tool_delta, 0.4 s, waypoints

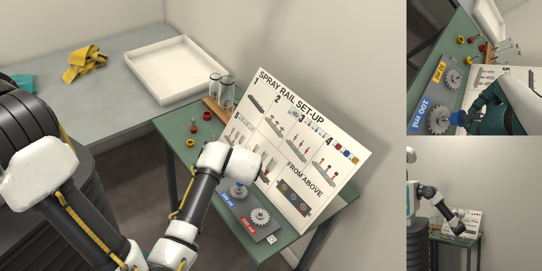R 108 744 556, 34 93 12, -32 -1 95, 0, tips 15 36 124, 16 57 126, 7 45 63, -10 42 56, -22 42 51. Base. Camera 1631, 0 72 69, 100 0 0

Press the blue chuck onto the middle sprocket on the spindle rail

R505497512493498503500t502516494i502484494m500500500r500499501l501500500 B500500500
